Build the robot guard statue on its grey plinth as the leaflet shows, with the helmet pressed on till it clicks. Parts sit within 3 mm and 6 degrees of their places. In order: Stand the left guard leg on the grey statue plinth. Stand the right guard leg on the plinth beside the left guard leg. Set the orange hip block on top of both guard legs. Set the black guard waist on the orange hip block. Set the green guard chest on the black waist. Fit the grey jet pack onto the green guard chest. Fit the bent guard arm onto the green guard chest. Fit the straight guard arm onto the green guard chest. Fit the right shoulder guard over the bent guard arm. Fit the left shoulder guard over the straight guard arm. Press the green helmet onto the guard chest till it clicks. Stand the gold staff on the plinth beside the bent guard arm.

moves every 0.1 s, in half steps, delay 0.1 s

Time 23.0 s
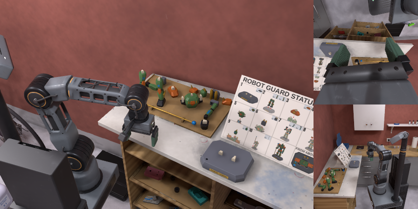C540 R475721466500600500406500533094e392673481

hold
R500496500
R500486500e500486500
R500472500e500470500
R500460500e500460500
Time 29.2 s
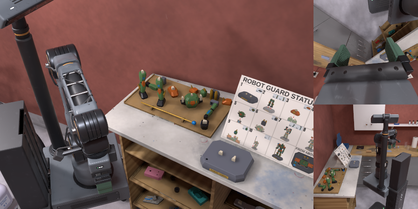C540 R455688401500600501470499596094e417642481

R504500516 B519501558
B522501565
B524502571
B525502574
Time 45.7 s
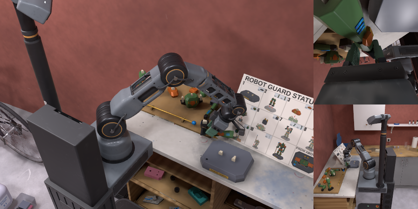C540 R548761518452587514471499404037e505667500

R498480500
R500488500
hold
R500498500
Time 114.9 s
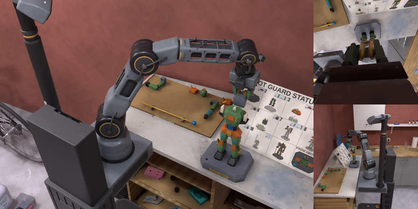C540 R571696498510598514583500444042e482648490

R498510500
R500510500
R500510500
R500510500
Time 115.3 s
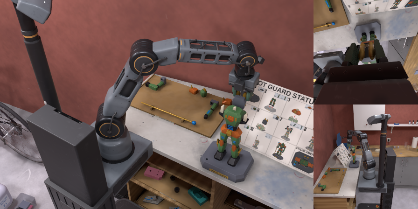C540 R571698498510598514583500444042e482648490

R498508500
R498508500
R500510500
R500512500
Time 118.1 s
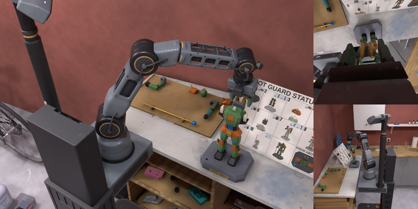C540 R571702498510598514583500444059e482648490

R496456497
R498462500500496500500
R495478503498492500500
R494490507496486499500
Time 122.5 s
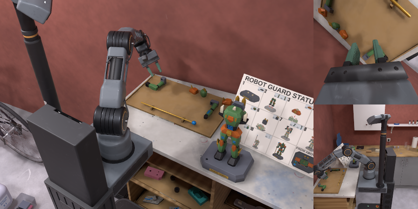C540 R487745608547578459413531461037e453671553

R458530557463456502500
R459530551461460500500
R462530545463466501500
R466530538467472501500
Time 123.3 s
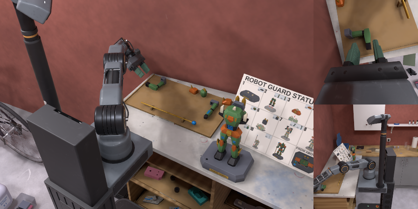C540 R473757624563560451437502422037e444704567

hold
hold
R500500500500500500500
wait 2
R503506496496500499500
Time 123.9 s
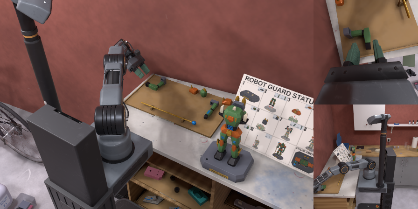C540 R473757624563559450437502422037e444704567

R508514491494502499500
R513528488494502499500
R517540485496502499500
R518544483
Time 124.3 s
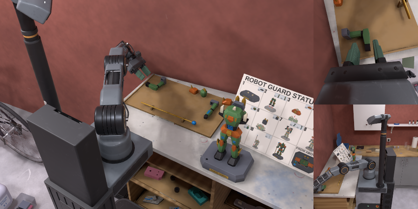C540 R475762622563557448436500423037e445707568

R517542485
R512530490
R507518495
R503510496
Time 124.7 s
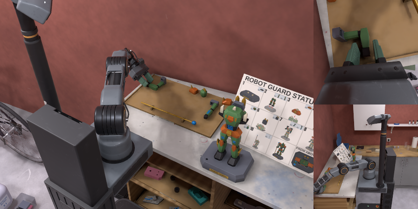C540 R478770619563557447436500423037e446709568

hold
hold
R500498500500500500472
hold
hold
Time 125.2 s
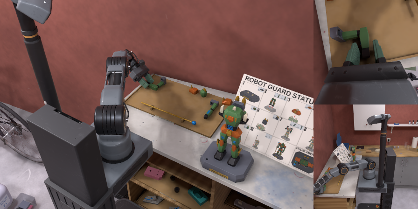C540 R479770619563557447436500423037e446708568

hold
hold
hold
hold
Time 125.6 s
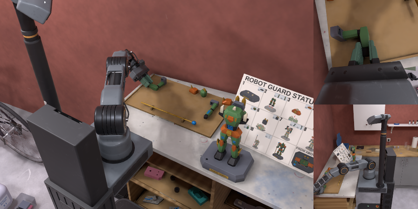C540 R479770619563557447436500423018e446708568

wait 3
R500490500
R500476500
R500454498504502501500
R503438495510506500500
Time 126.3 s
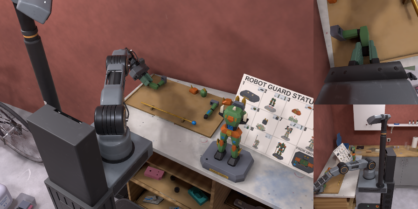C540 R479765619563557448436500423018e446704567

R512444480525514507500
R519458465540524514500
R521464457546530514500
R518466461545536511500
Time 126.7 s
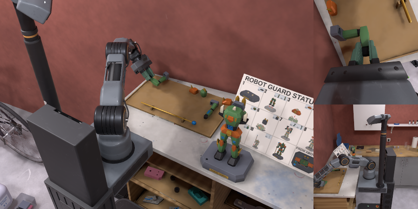C540 R482755612551574456424514436018e451681559

R516466464543540511500
R513466466539542510500
R512466462537544510500
R512466460535546509500
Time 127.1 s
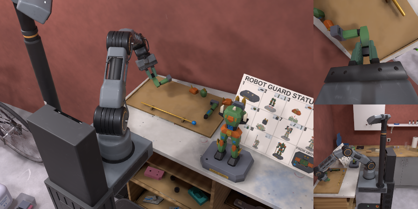C540 R485748604533589469408523469018e456664547

R511468457531550508500
R508472453527550508500
R507474448527552508500
R507474446525552507500
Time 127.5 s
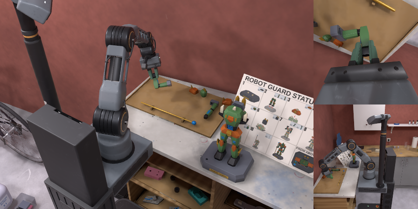C540 R487742594517597481403520511018e458653533

R509474445521554508500
R508476442519554508500
R508476440517556508500
R508478440514556509500
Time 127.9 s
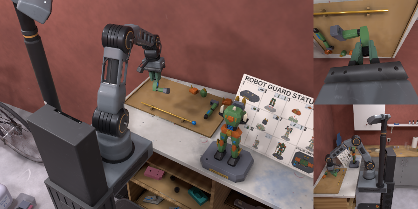C540 R489737581506600492415509553018e457645518

R508480440512556509500
R509480438511556508500
R507480438508556510500
R507482438506558511500
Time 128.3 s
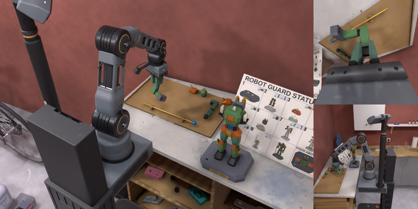C540 R490733568497600501445498584018e454641505

R508484440506556511500
R508484440506556511500
R506484440506558511500
R506484442503556513500
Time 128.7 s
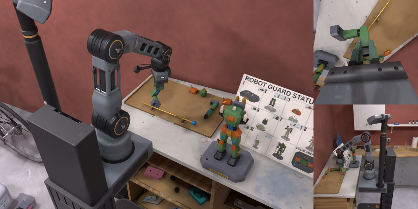C540 R492730554490599509487490599018e449639494

R507486444503556515500
R509486447503556515500
R509486449503556515500
R508486451503556515500
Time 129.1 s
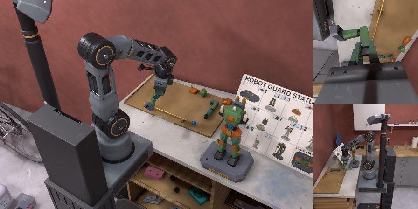C540 R493726542484597518530488594018e442639487

R510486451503556517500
R512484453505556517500
R513486456505554517500
R517486459504554519500
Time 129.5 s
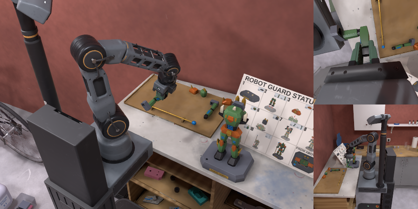C540 R495723532482594529568491573018e436640486

R518486461504554519500
R520486461506556520500
R520486461508554522500
R524486462508552522500
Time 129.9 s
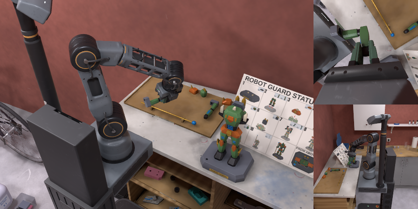C540 R500720523482589542593501538018e434640488

R528486463508552522500
R530484463510552522500
R532482464511552525500
R534484464513550527500
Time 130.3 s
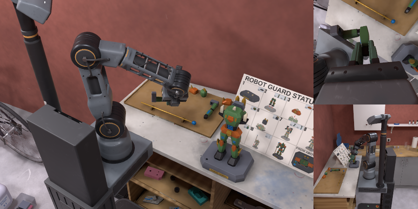C540 R506716515486582555598517500018e437640490

R536484463515550528500
R537484461519548528500
R539482461521546529500
R541482461522544531500
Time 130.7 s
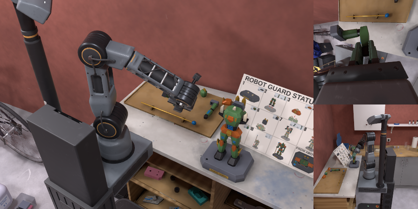C540 R514713507492571570586540469018e446639490

R543482462524542534500
R545482460527540536500
R545486462529534537500
R544490464531530537500
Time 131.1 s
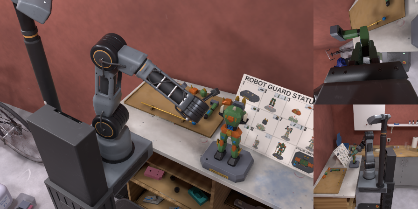C540 R524709498497554584560568458018e458640485

R543496472533524537500
R540500476533520537500
R537506479531516537500
R532508482530512533500
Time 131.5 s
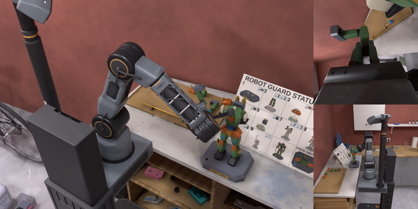C540 R533709492499531595531590470018e472645476

R531508480532508531500
R531506478532506531500
R529508477529504528500
R522512480524502521500
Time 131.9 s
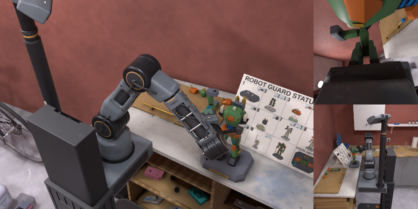C540 R539710487499508600508599492018e484652469

R515512487515500515500
R508510491508500510500
R502506498
R500502500502500500500
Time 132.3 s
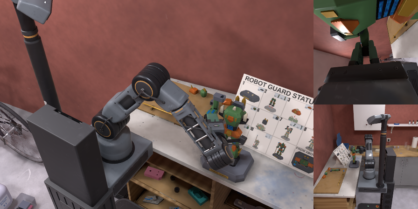C540 R542712485498500600500600500018e488656466

hold
R500500500
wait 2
R500502500500502500500
R503506496
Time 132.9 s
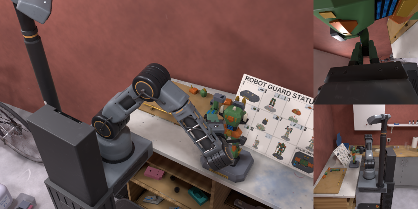C540 R542713485499500600500600500018e488656466

R503508495502502500500
R503508495502502500500
R503508496500502500500
R501508496500502500500
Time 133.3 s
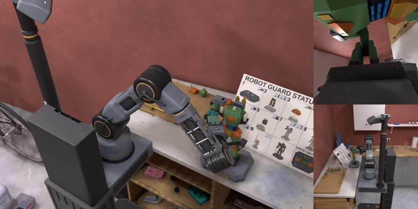C540 R542714484500499600500600501018e489657465

R501508496
R500508498500502500500
R502508500
R500510500
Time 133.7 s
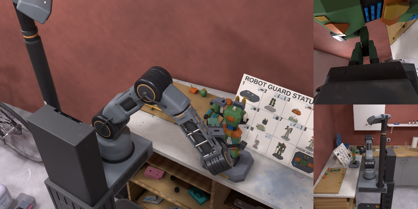C540 R543716483501499600500600501018e490658464

R500510500
R500510500
R500510500
R500510500
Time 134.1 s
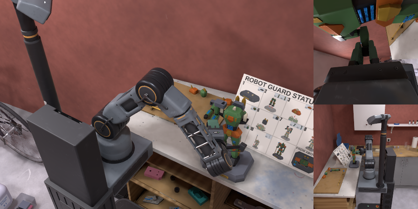C540 R543719483501499600500600501018e491659463

R500510502
R500512502
R500512500
R500510500
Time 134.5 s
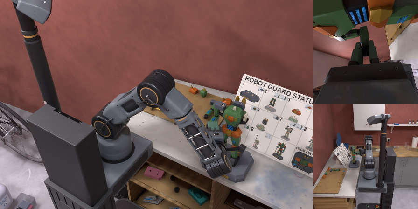C540 R543721483501499600500600501018e492661463

R500510500
R500510502
R500510502
R500510500
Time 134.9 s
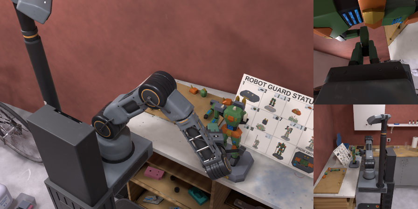C540 R543723483501499600500600501018e493662462

R500508500
hold
hold
R500502500500500502516
hold
